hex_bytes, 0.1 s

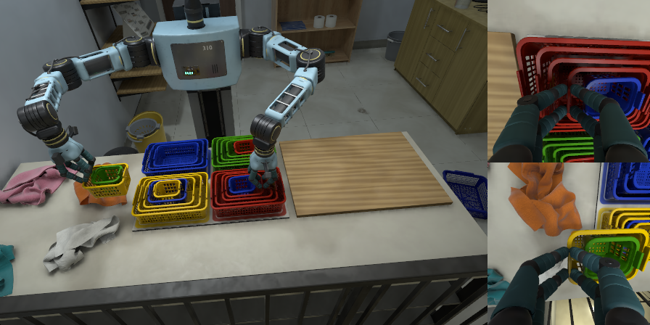R -524 621 612, 10 99 0, 99 -10 7, 0, tips 19 -6 130, 19 8 130, -19 8 130, -19 -6 130. L 24 716 647, -6 100 2, -99 -5 -9, 2, tips 19 9 131, 19 -9 131, -19 -10 131, -19 8 131. Base. Camera 806, -4 70 72, 100 5 0

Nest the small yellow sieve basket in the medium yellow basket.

7FA7FD808800800800FFF8008008008008008008008008008008008008007ED7E086E7F17FCEBB8008008008007FD7F4800800800800800800800800800
